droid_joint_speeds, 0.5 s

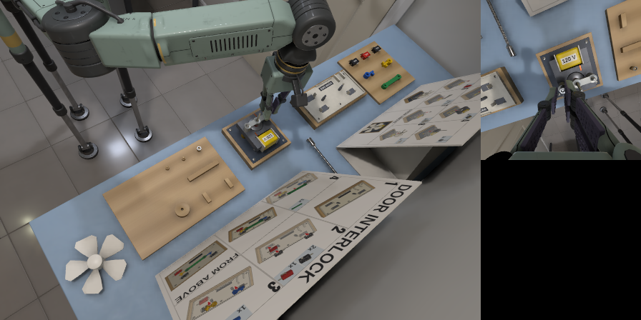R joints -7 107 -87 66 -75 100 83, 688 409 96, 0 0 -100, -15 -99 0, 12. Torso joints 591. Camera 979 96 642, -32 31 -90, 42 89 16

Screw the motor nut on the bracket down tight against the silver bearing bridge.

[0.00, -0.08, 0.14, 0.02, -0.13, 0.08, -1.98, 0.90, -0.001]
